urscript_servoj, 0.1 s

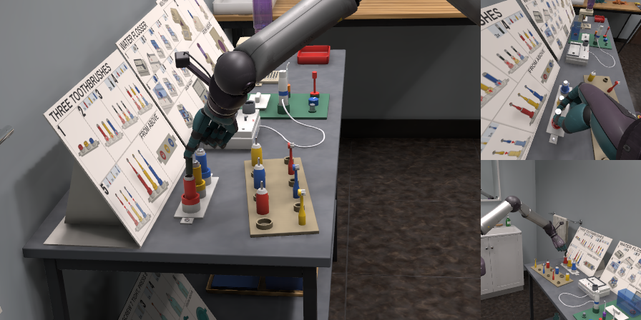R joints 5 59 13 62 122 -59 -24, 745 -103 131, 54 -4 -84, -35 -92 -18, 1, tips 15 36 124, 16 60 125, 6 45 63, -10 43 56, -22 42 51. Torso joints 700. Base. Camera 817 1308 718, -11 -91 -40, -99 14 -5
servoj([0.0934, 1.0312, 0.2277, 1.0877, 2.1284, -1.0309, -0.4251])
rq_move(251)
set_thumb([0.015, 0.036, 0.124])
set_index([0.016, 0.060, 0.125])
set_middle([0.006, 0.045, 0.063])
set_ring([-0.010, 0.043, 0.056])
set_little([-0.022, 0.042, 0.051])
set_torso([0.700])
set_base([0.000, 0.000, 0.0000])

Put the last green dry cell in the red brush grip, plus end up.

servoj([0.1143, 1.0324, 0.2416, 1.0858, 2.1427, -1.0097, -0.4374])
rq_move(254)
set_thumb([0.016, 0.046, 0.121])
set_index([0.018, 0.048, 0.122])
set_ring([-0.010, 0.042, 0.056])
set_little([-0.021, 0.042, 0.051])
